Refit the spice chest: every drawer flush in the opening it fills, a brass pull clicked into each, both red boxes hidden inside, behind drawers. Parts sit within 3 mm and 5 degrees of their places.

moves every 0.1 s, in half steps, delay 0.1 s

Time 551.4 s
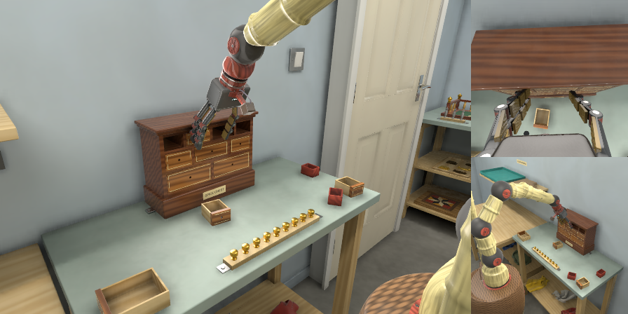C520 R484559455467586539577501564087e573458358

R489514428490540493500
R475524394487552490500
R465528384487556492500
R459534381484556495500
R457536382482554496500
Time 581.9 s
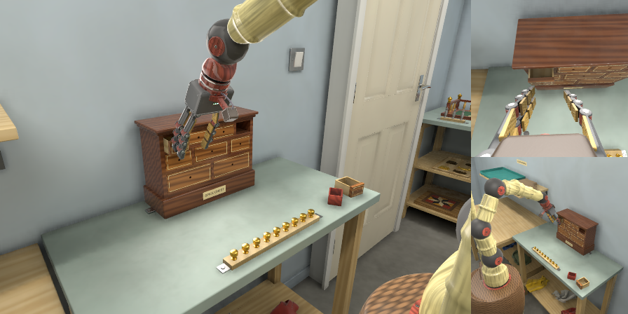C520 R474558434466586538577502564065e574454350

R482494526
R476496528
R481496524
R488496517
R494494509
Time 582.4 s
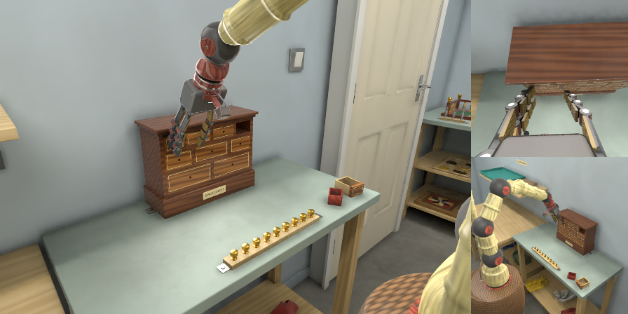C520 R470558441467587538577501564065e569455355

R496494505
R500496503
hold
hold
R520500493503524500500
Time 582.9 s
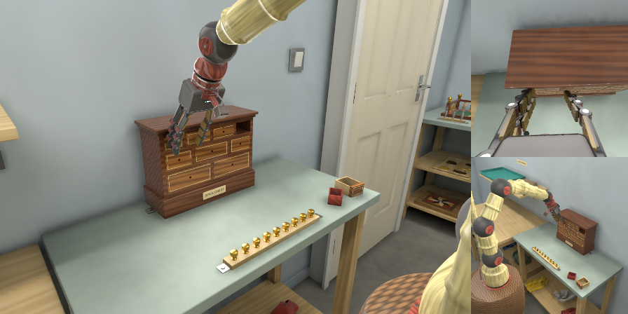C520 R469558442467586538577501564065e568456356

R540504487504548502504
R565510487504564502500
R582512496504568502500
R593518508504570499500
R597522513504570499500
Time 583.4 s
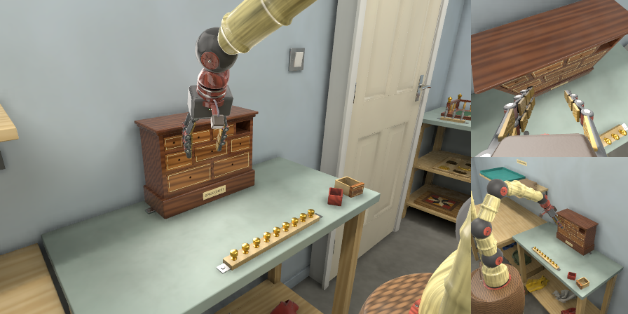C520 R482561441485585551597502525069e570456352

R602526516504572499500
R606526518504572499500
R608528521503572498500
R608530524502570496500
R609532526502570496500
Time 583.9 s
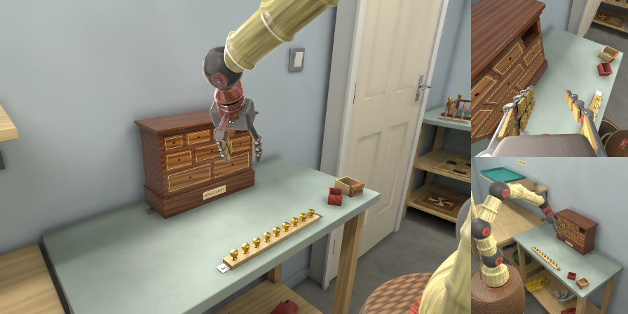C520 R507568446518584552594501465069e569459353

R610532527502570496500
R612534529502572496500
R608534531502572496500
R606534531502570496500
R603536531502570496500
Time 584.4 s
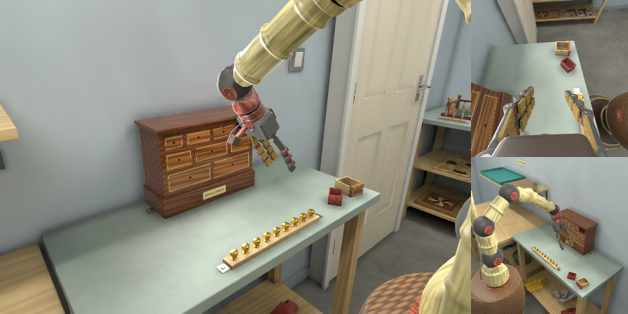C520 R534577454547582532556500417069e564464365

R600536530501570494500
R596538531501570494500
R587538530501570494500
R579538526502568496500
R560534520500562497500
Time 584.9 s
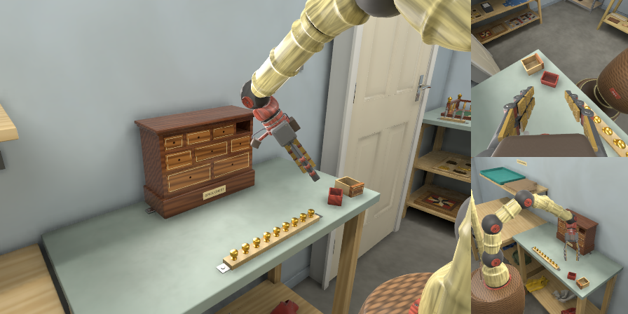C520 R555587461560580502504500400069e562474385

R541530514500554497500
R518518507500532497500
R507506500499512498500
hold
hold
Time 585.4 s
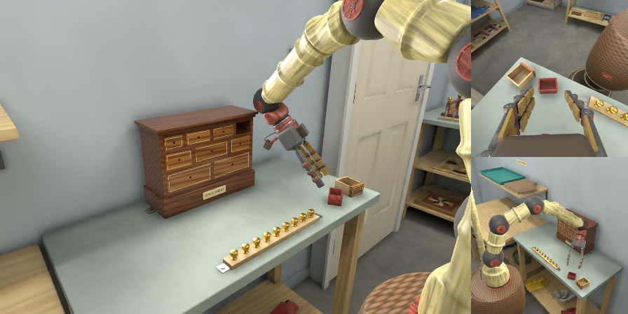C520 R564593465558579479467499406069e563482398

hold
R508502504
R515508506
R517516502
R514520499
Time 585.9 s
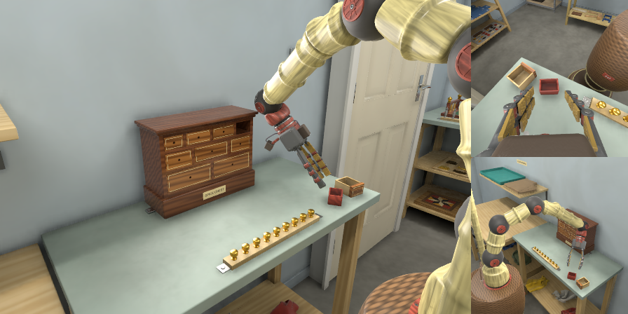C520 R565595466558579479467499406069e564483399

R512526496
R514532495
R512532493
R511526494
R508516497
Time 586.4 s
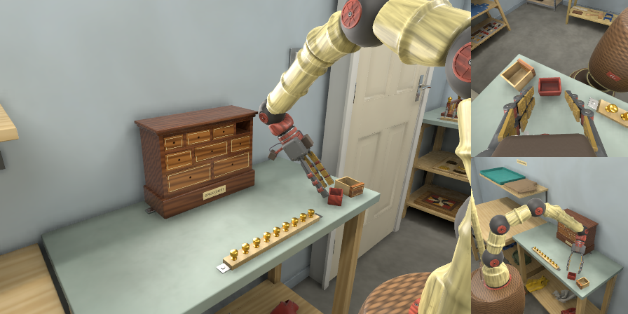C520 R568602465558579479467499406069e564485401

R506508498501500502474
R504502499
R503500498
hold
hold
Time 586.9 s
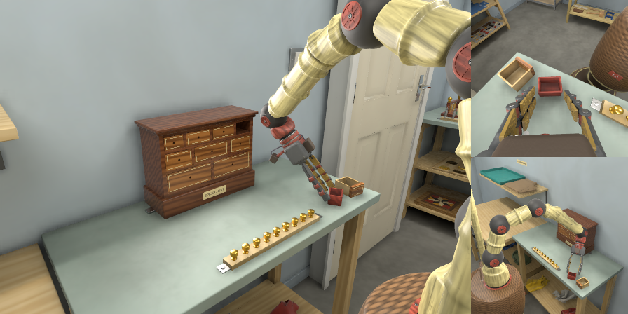C520 R569605465558579480467500406060e564486402

hold
R498482497500484500500
R491466494500464500500
R478450491502446499500
R468446491502438499500
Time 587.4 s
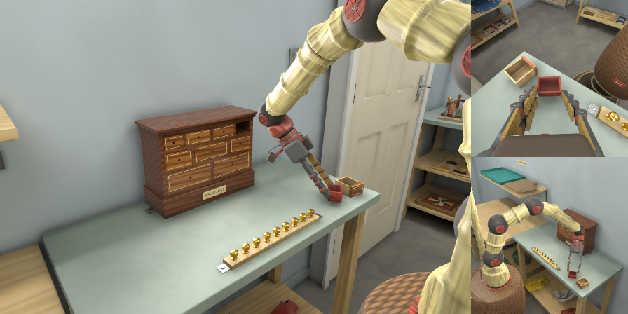C520 R568601464560579489483500402054e564483398

R461444494500432500500
R458446494498432501500
R456444495498434501500
R454446495498434501500
R449446496498432501500
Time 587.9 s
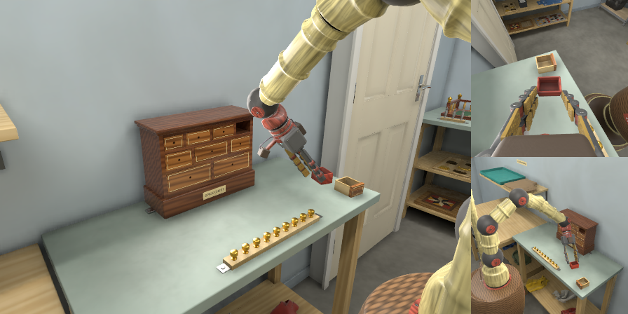C520 R557587462556579525540500409054e565470378

R449448496500432500500
R449448498501434502500
R450450500500434503500
R450450503498432501500
R450452503500432500500
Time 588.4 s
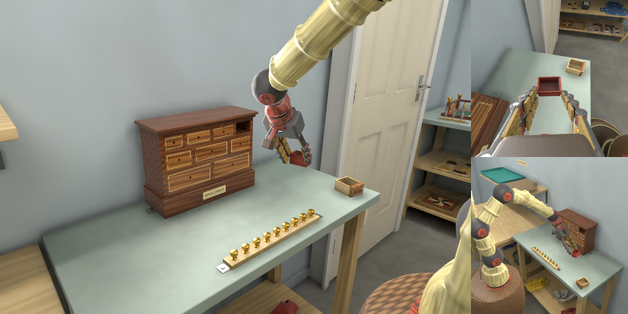C520 R543575462532579552585500447054e574461360

R448452504500432500500
R448454504498432501500
R449456508498432501500
R451460512498434501500
R458466511500444503500
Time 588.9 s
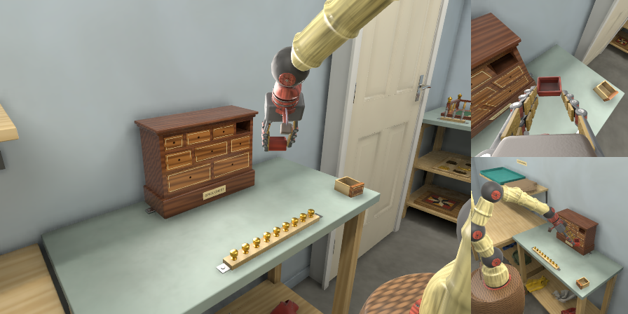C520 R530565463501579561600499499054e584455348

R468474511500454503500
R474480509498460501500
R476480511498462501500
R478482511498466501500
R481486512500466500500
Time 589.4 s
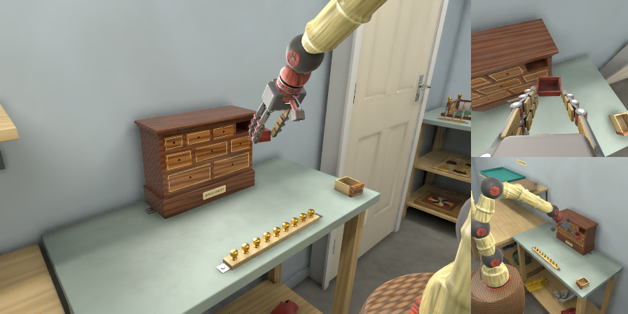C520 R521558466474579555591500542054e585449349

R480486510501466502500
R483488510501472502500
R486490511501478502500
R492494509500486500500
R496494505501492502500
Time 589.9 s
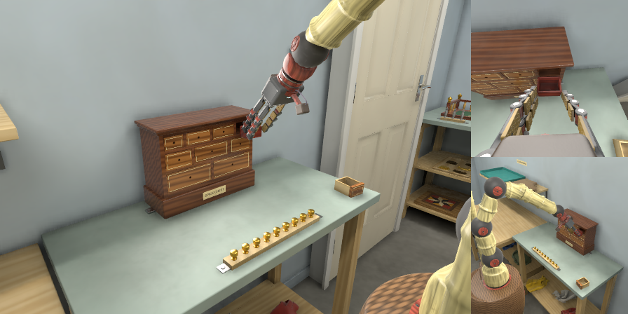C520 R516556469462579548579500562054e584449353

R500496500501496502500
hold
R503496498500498500500
hold
hold
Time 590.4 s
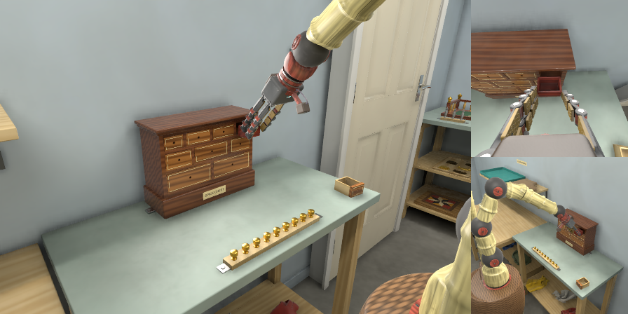C520 R516556470460579547577500564054e584450354

hold
R502496503
R502496509502500499500
R501496512
R501496512
R500494510503498500500
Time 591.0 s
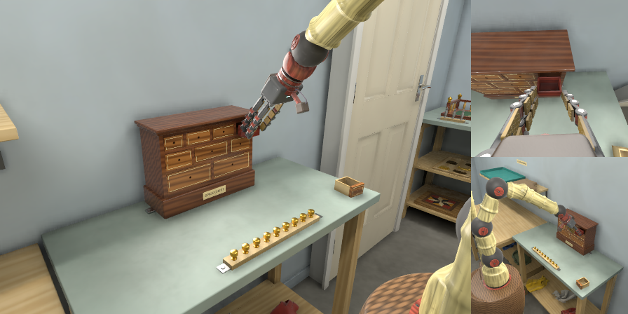C520 R516556471461579547577499564054e584450356

R497494510
R496496508
R495496506
R495496506
R496496508
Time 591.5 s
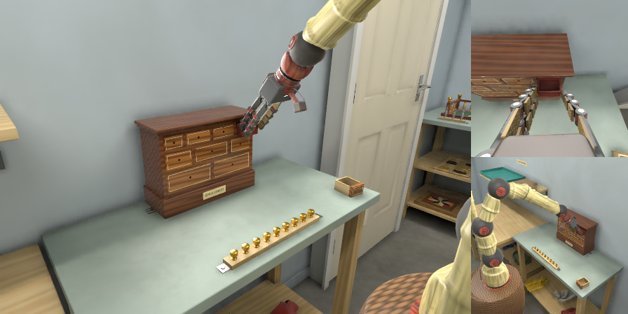C520 R514556474460578548576499565054e583451357

R494496509
R494496509
R494496509
R496498508
R495498506
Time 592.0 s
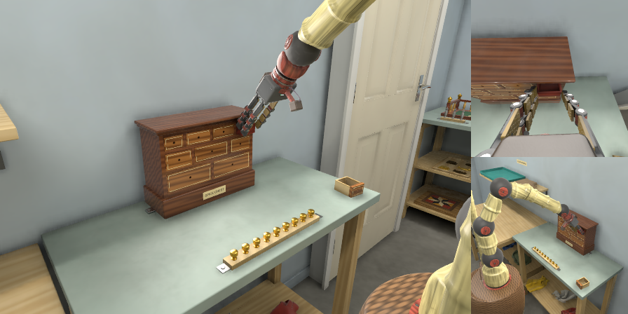C520 R512555476460578548576499565054e581451360

R496498505
R498498504
hold
R500496503500502500500
hold
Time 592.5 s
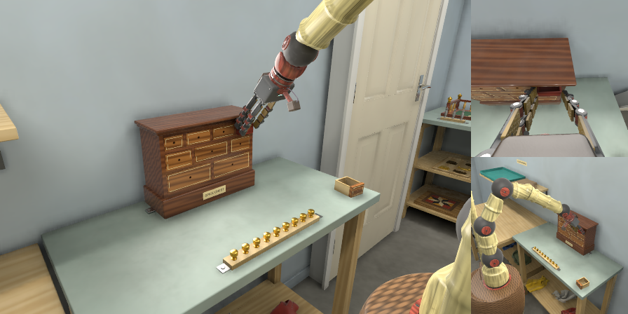C520 R511556478460578548576499565054e581452361

hold
R502498499500500500500
hold
hold
hold
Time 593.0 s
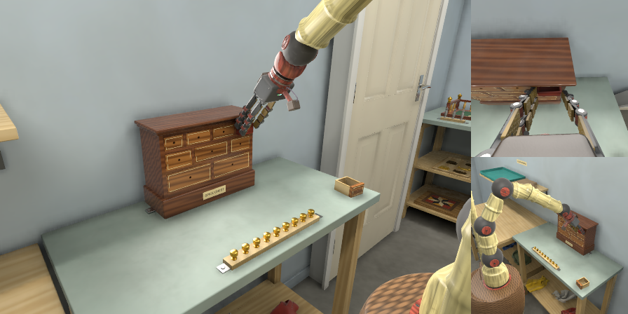C520 R511556478461579547576499565054e580451362

R503496498
hold
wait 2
R502496499500500500510
R501496502500500500509
R501498502501500502500
